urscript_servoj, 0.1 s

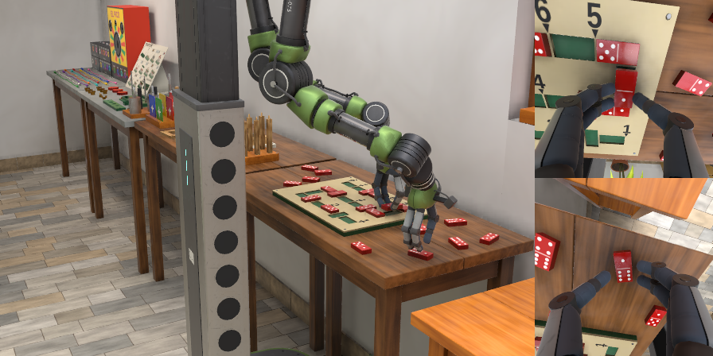R joints 53 -18 90 42 -69 86, 284 -377 841, 0 0 -100, -90 -44 0, 36, tips 0 -27 145, 12 26 147, -12 26 147. L joints -46 3 70 34 -45 124, 349 -122 846, 0 0 -100, 11 -99 0, 23, tips 0 20 145, 12 -19 147, -12 -19 146. Torso joints 834. Base. Camera -584 -1649 1452, 34 90 -29, 93 -36 -2
servoj([0.9282, -0.3139, 1.5663, 0.7405, -1.2122, 1.4963]) # right
rq_move(183) # right
set_thumb([0.000, -0.027, 0.145]) # right
set_index([0.012, 0.026, 0.147]) # right
set_middle([-0.012, 0.026, 0.147]) # right
servoj([-0.8046, 0.0582, 1.2214, 0.5945, -0.7857, 2.1600]) # left
rq_move(209) # left
set_thumb([0.000, 0.020, 0.145]) # left
set_index([0.012, -0.019, 0.147]) # left
set_middle([-0.012, -0.019, 0.146]) # left
set_torso([0.834])
set_base([0.000, 0.000, 0.0000])

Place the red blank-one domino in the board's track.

servoj([0.9287, -0.3068, 1.5396, 0.7452, -1.1985, 1.4816]) # right
set_index([0.012, 0.025, 0.147]) # right
set_middle([-0.012, 0.025, 0.147]) # right
servoj([-0.8048, 0.0622, 1.2038, 0.6023, -0.7743, 2.1492]) # left
rq_move(239) # left
set_thumb([0.000, 0.012, 0.142]) # left
set_index([0.012, -0.012, 0.145]) # left
set_middle([-0.012, -0.014, 0.145]) # left
